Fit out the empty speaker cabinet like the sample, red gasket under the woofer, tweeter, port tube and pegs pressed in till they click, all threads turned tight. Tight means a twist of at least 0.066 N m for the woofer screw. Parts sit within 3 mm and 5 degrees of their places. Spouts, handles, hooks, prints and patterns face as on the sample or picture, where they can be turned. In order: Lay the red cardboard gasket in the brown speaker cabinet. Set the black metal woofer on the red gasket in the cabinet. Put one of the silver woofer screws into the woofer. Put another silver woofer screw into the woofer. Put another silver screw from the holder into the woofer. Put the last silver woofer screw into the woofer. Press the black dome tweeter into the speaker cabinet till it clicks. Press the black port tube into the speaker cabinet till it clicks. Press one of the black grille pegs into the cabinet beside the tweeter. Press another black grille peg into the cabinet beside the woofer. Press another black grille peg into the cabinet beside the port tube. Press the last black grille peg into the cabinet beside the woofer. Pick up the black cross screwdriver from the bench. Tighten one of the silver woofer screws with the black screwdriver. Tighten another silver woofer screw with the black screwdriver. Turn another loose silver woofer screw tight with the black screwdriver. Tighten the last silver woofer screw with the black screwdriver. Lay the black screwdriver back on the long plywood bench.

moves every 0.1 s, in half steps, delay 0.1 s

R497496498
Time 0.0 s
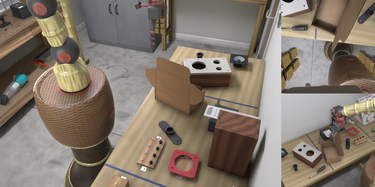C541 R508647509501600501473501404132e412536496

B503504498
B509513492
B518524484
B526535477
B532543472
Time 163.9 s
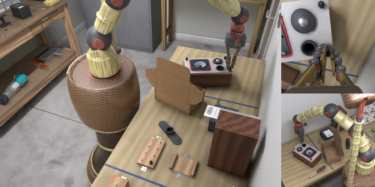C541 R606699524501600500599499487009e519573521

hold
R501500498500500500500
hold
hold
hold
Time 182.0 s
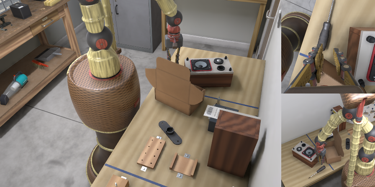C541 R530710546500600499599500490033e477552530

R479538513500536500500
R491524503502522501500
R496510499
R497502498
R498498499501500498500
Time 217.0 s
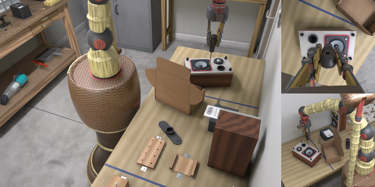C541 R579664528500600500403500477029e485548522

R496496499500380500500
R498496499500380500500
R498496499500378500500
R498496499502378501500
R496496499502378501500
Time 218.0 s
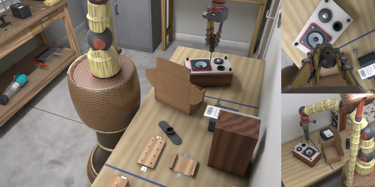C541 R579664528500600500578500438029e485548522

R497496498502380501500
R497496498500392500500
R496498499500408500500
R497506501500444500500
R498512499501486498500
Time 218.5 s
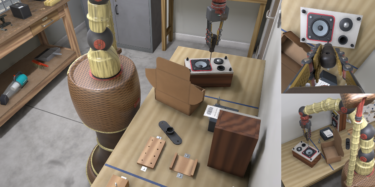C541 R579664528500600500598500520029e485549522

R497508498501534498500
R497504498501574498500
R496504499500600500500
R496504499500616500500
R496504499498622499500
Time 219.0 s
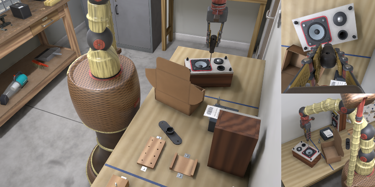C541 R580665528500600500589500455029e486549522

R496504499500624500500
R495504497501624498500
R495504497501624498500
R494504498500624500500
R496504499500624500500
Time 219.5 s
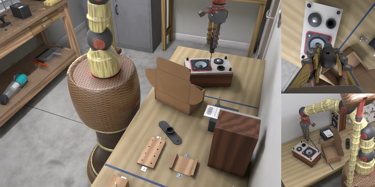C541 R580665528500600500498500400029e486549522

R496504499498622499500
R494504498498622499500
R494504498501624498500
R494504498501624498500
R496504499500624500500
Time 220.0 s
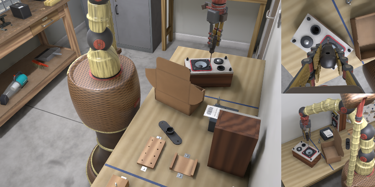C541 R579665528500600500409500458029e486549522

R496504499500624500500
R494504501498624499500
R494506501499624497500
R496506499499624497500
R497506498501622498500
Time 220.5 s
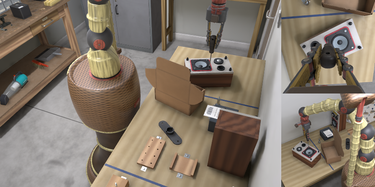C541 R579665528500600499423501564029e486549522

R497506498501610498500
R496504499500592500500
R496504499500556500500
R496504499500522500500
hold
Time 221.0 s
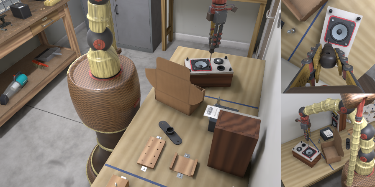C541 R580665528500600500477500597029e486549522

hold
R494496498
R494490498500496500500
R496488499500464500500
R496490499502428501500
R496494499502400501500
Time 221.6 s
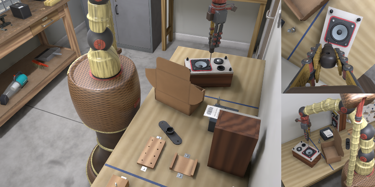C541 R579664528500600500460500592029e485549522

R497496498502386501500
R498496499502380501500
R497496501503380499500
R496496499503380499500
R494496498500378500500
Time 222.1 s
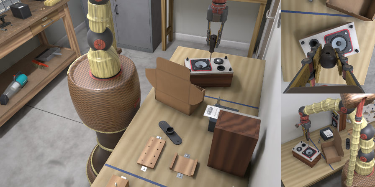C541 R579664528500600500401500510029e485548522

R497496498500378500500
R498496499502378501500
R498496499502378501500
R497496498500380500500
R496496499500380500500
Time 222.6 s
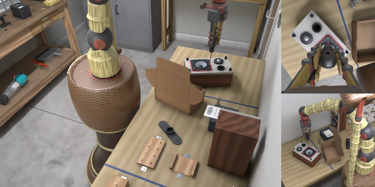C541 R579664528500600500448500415029e485548522

R496496499502378501500
R498496499502378501500
R498496499502378501500
R498496499500378500500
R498496499500380500500
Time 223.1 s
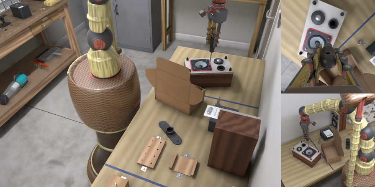C541 R579664528500600500554500416029e485548522

R496496499500380500500
R496496499502380501500
R496496499502390501500
R498498499502408501500
R498506499501446498500
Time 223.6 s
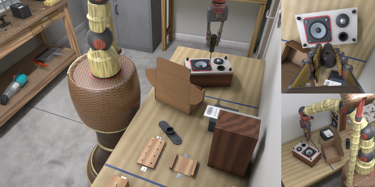C541 R579664528500600500600500506029e485549522

R498512499501488498500
R496508499500546500500
R496506499500594500500
R496506499498618499500
R497506498500624500500
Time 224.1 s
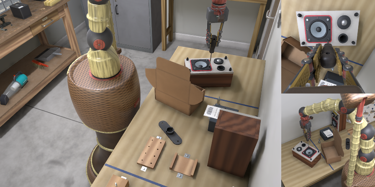C541 R580665528500600500597500477029e486549522

R495506497501624498500
R495506497501624498500
R494506498498624499500
R496506499500622500500
R496506499500622500500
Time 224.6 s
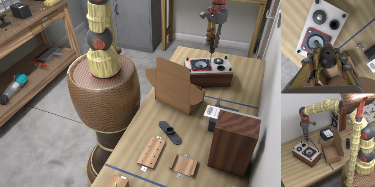C541 R580665528500600500521500402029e486549522

R494506498501624498500
R493506500499624497500
R494506501499624497500
R496506499500624500500
R497506498501624498500
